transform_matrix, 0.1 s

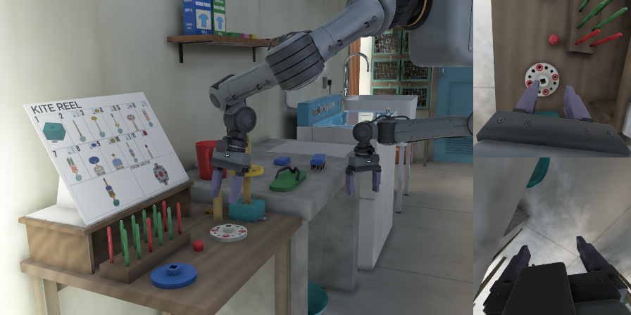R 388 51 704, 0 0 -100, 0 -100 0, 94. L 185 618 808, -7 26 -96, 77 62 12, 50. Base. Camera -897 925 1147, 93 -30 -21, -31 -95 -3
right matrix: 1.000 0.000 0.001 0.388 0.000 -1.000 -0.001 0.051 0.001 0.001 -1.000 0.704; gripper: 0.094
left matrix: -0.631 0.773 -0.066 0.185 0.736 0.623 0.265 0.618 0.246 0.119 -0.962 0.808; gripper: 0.050
base: 0.000 0.000 0.000

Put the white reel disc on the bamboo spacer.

right matrix: 1.000 0.000 0.001 0.389 0.000 -1.000 -0.001 0.051 0.001 0.001 -1.000 0.704
left matrix: -0.719 0.677 -0.154 0.180 0.640 0.732 0.234 0.616 0.271 0.070 -0.960 0.801
